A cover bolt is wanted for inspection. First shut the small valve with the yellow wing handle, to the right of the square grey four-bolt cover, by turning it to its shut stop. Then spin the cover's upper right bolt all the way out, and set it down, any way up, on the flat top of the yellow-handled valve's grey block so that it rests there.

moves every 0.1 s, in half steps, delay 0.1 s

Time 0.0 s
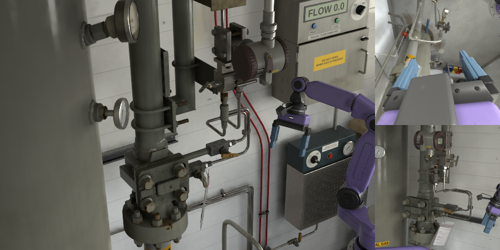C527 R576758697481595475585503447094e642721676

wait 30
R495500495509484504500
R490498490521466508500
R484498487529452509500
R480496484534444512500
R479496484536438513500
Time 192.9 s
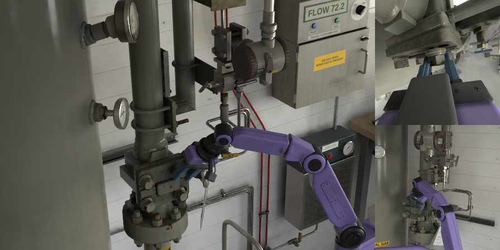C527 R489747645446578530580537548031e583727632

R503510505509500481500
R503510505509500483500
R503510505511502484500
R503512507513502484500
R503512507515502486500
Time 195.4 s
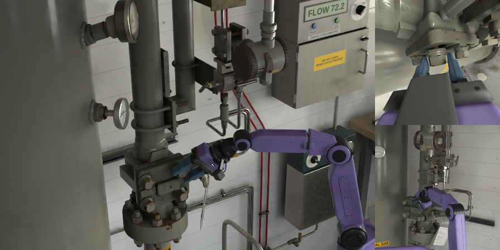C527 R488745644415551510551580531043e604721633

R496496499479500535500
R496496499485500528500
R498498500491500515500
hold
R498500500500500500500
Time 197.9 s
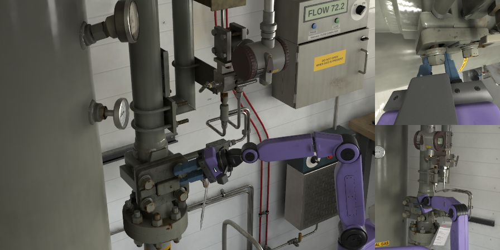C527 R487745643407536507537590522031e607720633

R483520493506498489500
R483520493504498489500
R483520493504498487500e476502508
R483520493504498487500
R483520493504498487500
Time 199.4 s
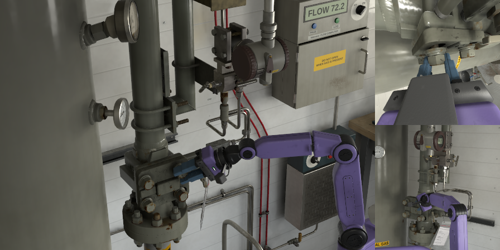C527 R487745643411544510545585527031e605720633

R487522494507498483500
R487522494507498483500
R487524494507498483500
R487524494507498483500
R487524494507498483500
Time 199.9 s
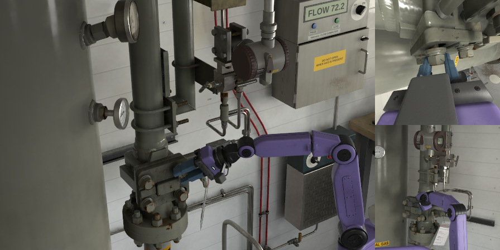C527 R487746643413548511549582529031e604721633

hold
R489524494507498485500
R489524494507498483500
hold
R489524496505498485500
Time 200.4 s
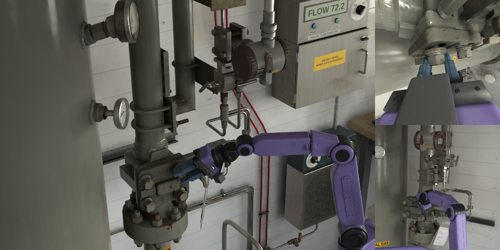C527 R488746643415552513553579532031e603721633

R489522496505498485500
R491522496505498485500
R491520496505498485500
R492518499507498483500
R496516499508498481500
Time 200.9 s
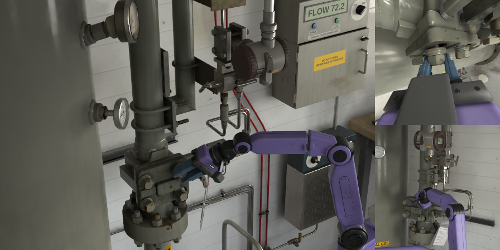C527 R488746644419557515559573535031e601721633

R496512501507498483500
R496510501504498487500
hold
hold
R496512501503500492500
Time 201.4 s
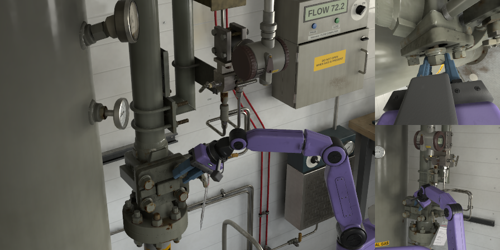C527 R488746644425563517564566538031e598722633

R496512501506500487500
R496516501509500483500
R498518502509500481500
R498518502509500483500
R498518502507500485500
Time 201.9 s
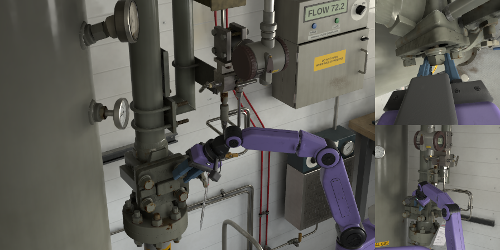C527 R489747644432570522571556543031e593723633

R498520502506500487500
R498520502504500489500
R498520502504500489500
R498522502506500487500
R498524502506500487500
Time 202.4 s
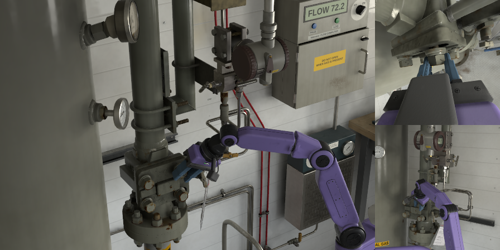C527 R489747644438574525575548545031e589725633

R498524502506500487500
R498526502506500487500
R498526502506500487500
R498526502506500487500
R500526502505500485500
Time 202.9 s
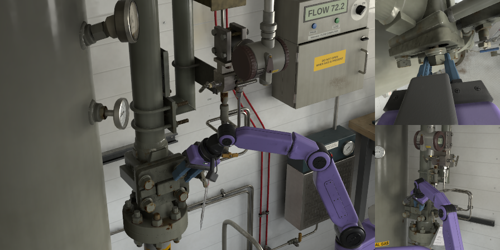C527 R489747644441576527577544546031e587726633

R500526502505500485500
R500526502507500485500
R500526502507500485500
R500526502507500485500
R500526502507500485500
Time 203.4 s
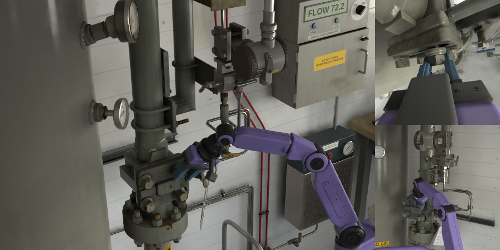C527 R489747644443577529578541547031e585726632

R500526502507500483500
R502526502507500483500
R502526502507500483500
R502526502507500483500
R502526502507500483500
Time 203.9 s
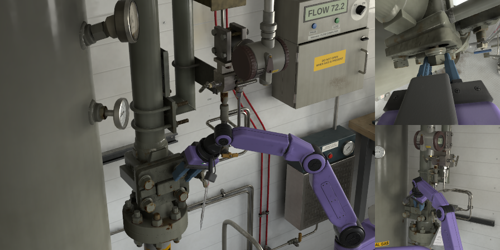C527 R489747644445578530580537548031e583727632

R502526502508500481500
hold
R502526502505500483500
R504526503508500481500
hold
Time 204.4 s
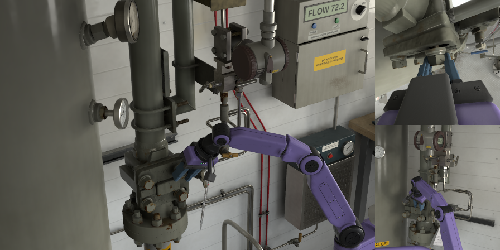C527 R489747644449579532581533549031e581728632

R504526503507500483500
R504526503508502481500
hold
R504526503507502483500
R504526503507502483500
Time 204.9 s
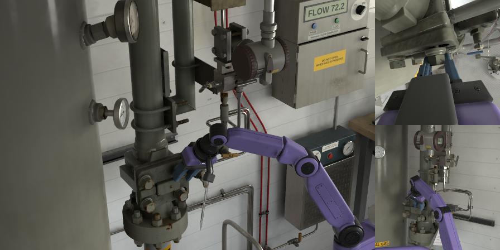C527 R490747645452581534582528549031e578730632

R503524505509502485500
R503522505509502485500
R503520505511502484500
R503516507515504484500
R503512507515504484500
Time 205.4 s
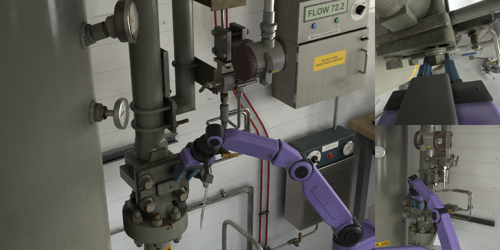C527 R490747645458582539584518551031e572733631

R503510507515504486500
hold
hold
R502504502
R500500500502502500512
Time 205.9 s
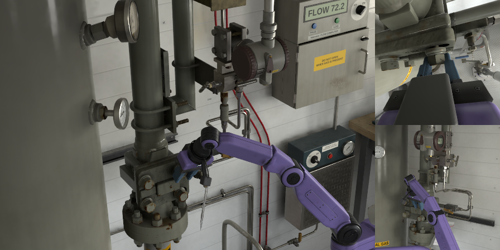C527 R490748645464582545586510551031e567737630

hold
hold
hold
R498496500497500504500
R496494499485498516500
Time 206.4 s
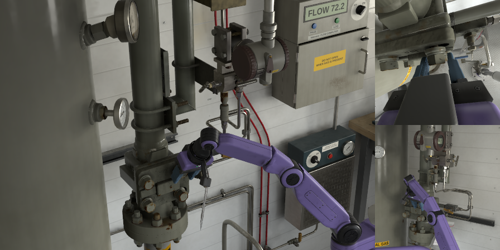C527 R490748645464582545586510551043e567737629

R496494497474498530500
R497494495473500538500
R494496497474500540500
R496496497476500540500
R496496497478500541500
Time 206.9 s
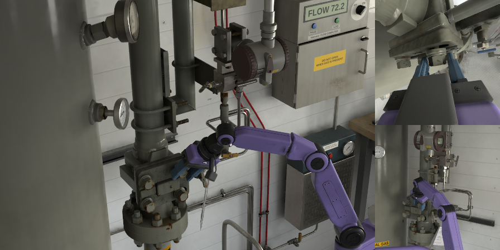C527 R489746644439575527577546545043e585726632

R496496497480502541500
R496496497478502541500
R496496497478500541500
R496496497479502539500
R496496497482502533500
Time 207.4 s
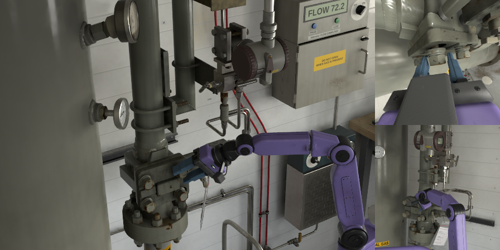C527 R488745644415550515552580531043e603721633

R496498499487500526500e517496505
R496498499493500515500
hold
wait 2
R500500502
R500500502500500500487
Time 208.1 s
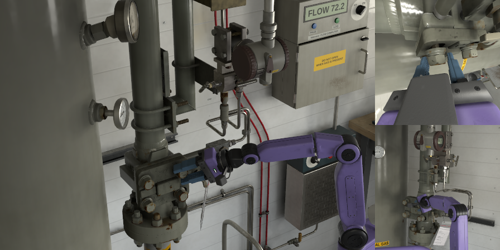C527 R488745644408536512538589523043e607720633

R500500502
hold
hold
hold
hold
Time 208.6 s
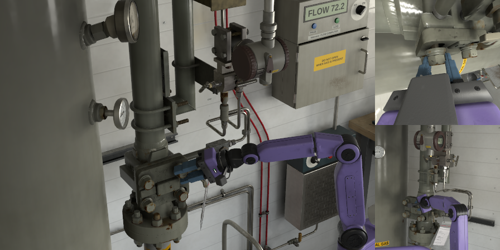C527 R488745643408537512539589523033e607720633

R499500504
R494502501500502500496
R488506498500502500490
R488508500500500502490
R486510499502498500490
R488512500505498495490
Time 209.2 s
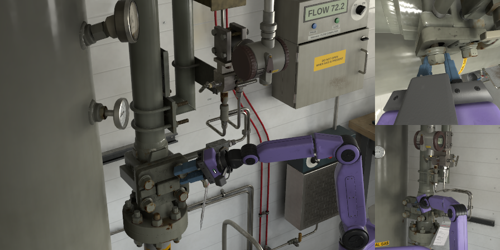C527 R487745643408537513539589522031e607720632

R488514500508498489500
R488516500508500487500
R488516500509500485500
R488518500509500485500
R488518500509500485500
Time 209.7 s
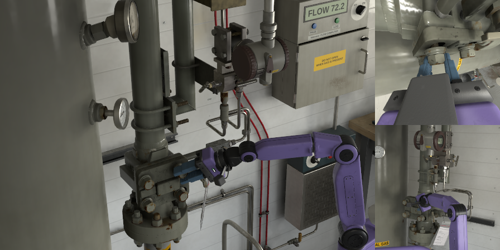C527 R488746643412545515547584528031e605720633

R488518500508498487500
R488520500508498489500
R488522500508500487500
R488522500508500487500
R488524500508498487500
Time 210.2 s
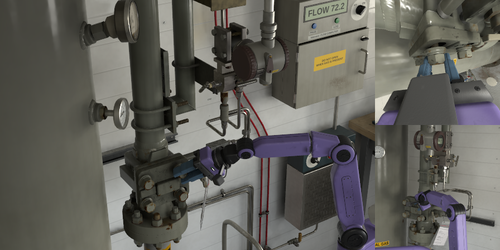C527 R488746643415549517552579531031e603721633

R488524500506498487500
R488524500506498487500
R488524500506498487500
R488524500509498485500
hold
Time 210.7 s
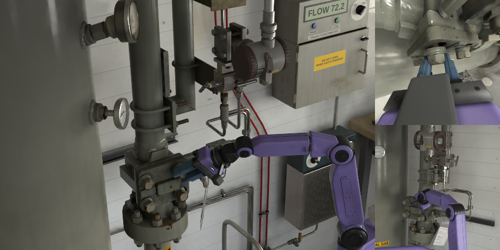C527 R488746643417553519556576533031e602721633

R488524500507498485500
R488526500507498485500
R488526500509500485500
R490526500509500485500
R490526500507498485500
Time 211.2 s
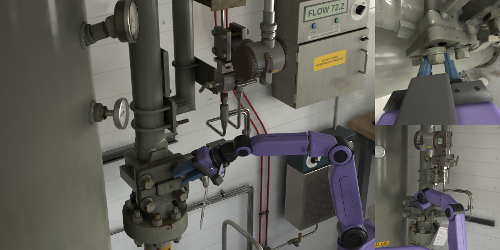C527 R488746644419555520558574535031e601721633

R490526500507498483500
R490526500509498483500
R490526500509500483500
R490526500509500483500
R490526500507500483500
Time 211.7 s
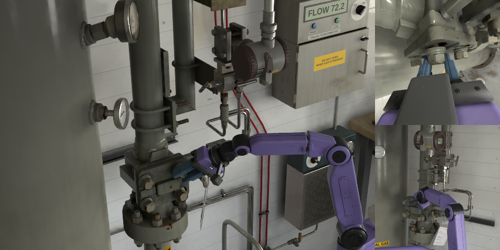C527 R488746644421557521561571536031e600721633

R490526500507498483500
R492526501507498483500
R492526501507500483500
R492526501507500483500
R492526501507500483500
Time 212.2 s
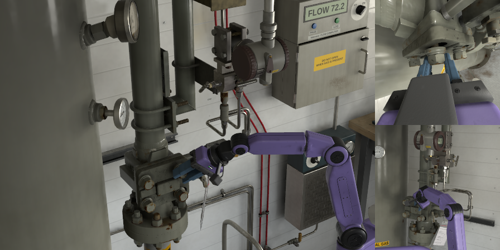C527 R488746644423559522563568538031e599722633

R492526501507500483500
R492526501507500485500
R492526501507500485500
R492524501507500485500
R494524501507500485500
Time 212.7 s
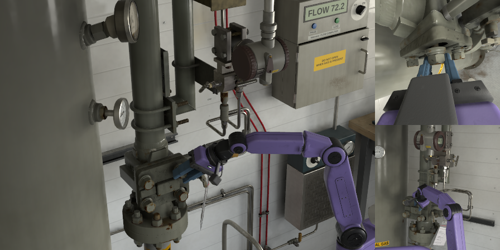C527 R488747644426563524567563540031e596722632

R493522503507500485500
R495520503507500483500
R495516503507500483500
R497512506507500483500
R497512506506500487500
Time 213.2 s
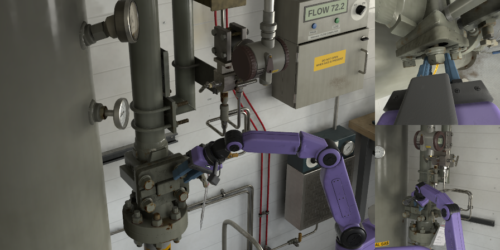C527 R489747644433568528572554543031e592724632

hold
R495510503500500498500
hold
hold
R495512505503500494500
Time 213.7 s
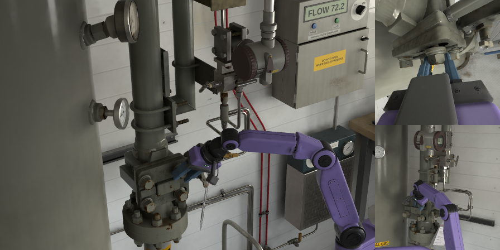C527 R489747644436571530575549544031e590724632

R497514506506500489500
R499516506509500483500
R499518506510500479500
R499518506509500481500
R499520506507500485500
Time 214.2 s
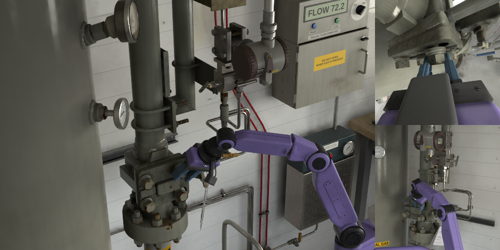C527 R489747644444575535580537547031e584727631

R499520506506500487500
R499520506504500489500
R499522506504500489500
R501522506506500487500
R501524506506500487500
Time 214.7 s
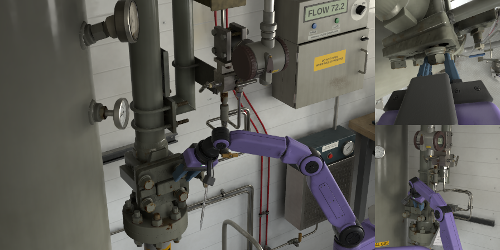C527 R490747644449578538582530549031e581728631

R501524506506500487500
R501524506506500487500
R503526507504500487500
R503526507504500487500
R503526507506500487500
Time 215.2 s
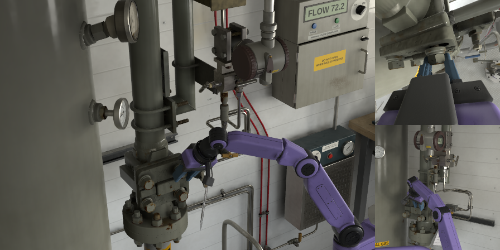C527 R490747645453579540583525550031e578730631

R503526507507500485500
R503526507507500485500
R503526507507500485500
R505526507507500483500
R505526507507500483500
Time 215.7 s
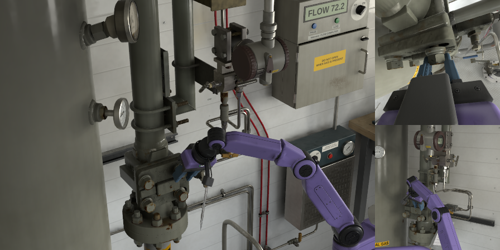C527 R490747645455579541584521550031e576731630

R505526507507502483500
R505526507507502483500
R505526507507502483500
R505526507507502483500
R505526507508502481500
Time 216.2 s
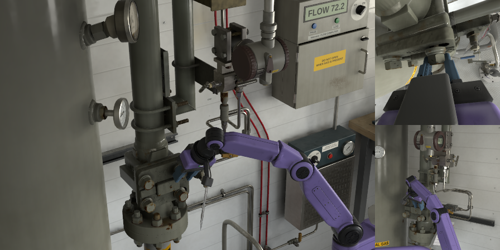C527 R490747645457580543584518550031e574732630

R507526507509502481500
R506526509509502483500
R506526509511502484500
R506526509513502484500
R506524509513502484500
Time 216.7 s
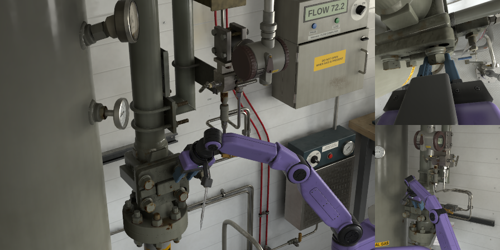C527 R490747645460580545585514551031e572734629

R506522509513502484500
R506522509515502486500
R504520509515502486500
R504518509515502486500
R504516509515502486500
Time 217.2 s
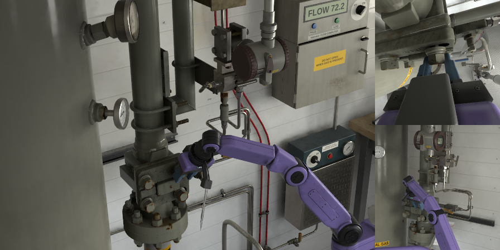C527 R490747645462579549585509551031e570735629

R504514509516502489500
R503512509516502489500
R503510509516502491500
R501506508516502491500
R501504508516502493500
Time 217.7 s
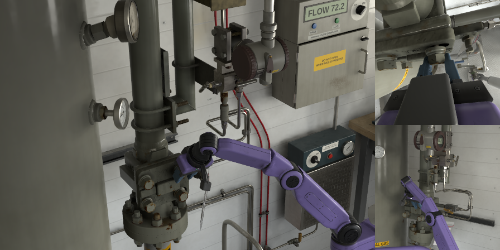C527 R491747645466578554586502551032e565739627

R501502508515502495500
hold
R499502508
hold
R499502508506500501500
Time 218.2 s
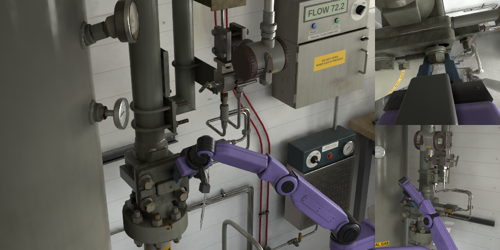C527 R491747645470576558586496551032e563741626

hold
hold
R499500504
R500500502497502504511
hold
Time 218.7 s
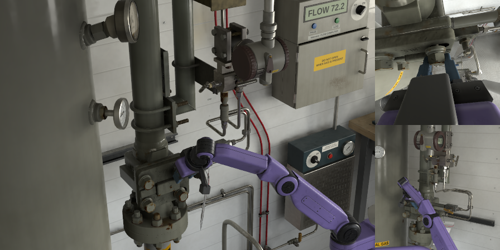C527 R491747645470575559586494551032e563741626

hold
R496498499
R498496500497500506500
R496496497477498514500
R495494495459498525500
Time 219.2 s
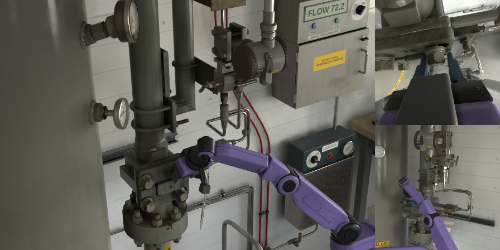C527 R491747646468576556586500551043e567738628

R493496495459498533500
R495498495467498537500
R497498495470498541500
R494498497472498544500
R495496495472496544500e579474502
